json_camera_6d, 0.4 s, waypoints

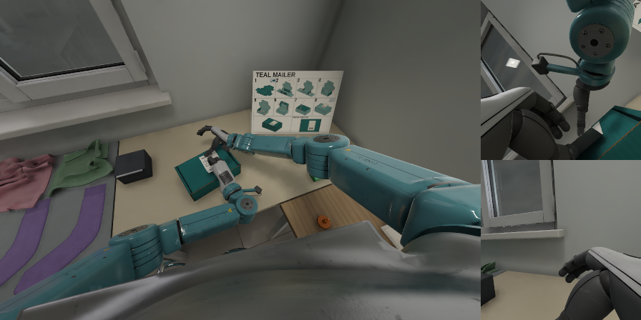R -163 -75 705, -80 41 45, -33 -91 25, 90, tips 16 -9 123, 22 97 125, 4 96 125. L -97 25 630, -44 -14 89, 37 87 32, 21, tips 14 -27 125, 21 -63 125, 4 -63 125. Base. Head -13 56. Camera 643, 0 -57 -82
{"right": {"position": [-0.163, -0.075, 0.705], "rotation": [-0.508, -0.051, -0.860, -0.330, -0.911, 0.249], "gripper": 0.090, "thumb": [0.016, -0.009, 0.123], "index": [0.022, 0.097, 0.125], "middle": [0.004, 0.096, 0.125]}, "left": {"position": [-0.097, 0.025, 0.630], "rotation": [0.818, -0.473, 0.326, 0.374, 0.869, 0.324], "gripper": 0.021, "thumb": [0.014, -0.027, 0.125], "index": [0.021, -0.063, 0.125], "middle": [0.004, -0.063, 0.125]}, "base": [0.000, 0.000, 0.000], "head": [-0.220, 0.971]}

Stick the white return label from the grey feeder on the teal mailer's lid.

{"right": {"position": [-0.163, -0.072, 0.710], "rotation": [-0.511, -0.034, -0.859, -0.327, -0.916, 0.231], "gripper": 0.081, "thumb": [0.004, 0.002, 0.124], "index": [0.021, 0.097, 0.125], "middle": [0.004, 0.096, 0.125]}, "left": {"position": [-0.131, -0.016, 0.655], "rotation": [0.814, -0.479, 0.328, 0.387, 0.869, 0.309], "gripper": 0.018, "thumb": [0.015, -0.030, 0.124], "index": [0.021, -0.064, 0.126], "middle": [0.004, -0.062, 0.125]}, "base": [0.000, 0.001, 0.000], "head": [-0.221, 0.971]}
